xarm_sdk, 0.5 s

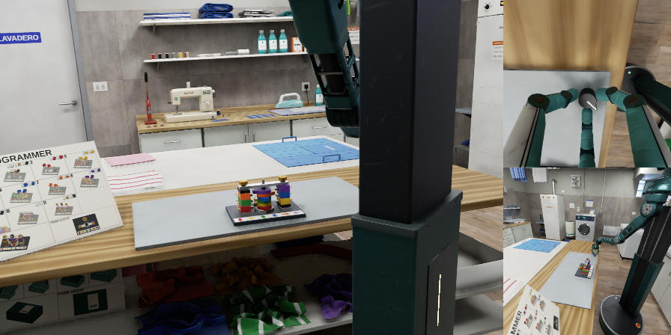R 175 -509 35, 0 0 -100, -46 89 0, 31, tips 0 -24 152, 21 12 152, -20 12 153. Base. Camera -400 743 473, 64 -74 -23, -76 -64 -5
arm.set_servo_cartesian([174.9, -508.9, 35.1, 179.8, -0.2, -152.9])
arm.set_gripper_position(178)
arm.move_thumb(0.0, -23.7, 152.5)
arm.move_index(21.1, 12.2, 152.4)
arm.move_middle(-20.2, 11.7, 152.8)
base.move(0.0, 0.0, 0.0)

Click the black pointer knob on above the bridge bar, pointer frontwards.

arm.set_servo_cartesian([174.9, -509.2, 33.5, 179.9, -0.2, -152.9])
arm.set_gripper_position(47)
arm.move_thumb(0.0, -3.3, 143.6)
arm.move_index(-4.1, -2.6, 138.8)
arm.move_middle(5.1, -3.2, 138.0)
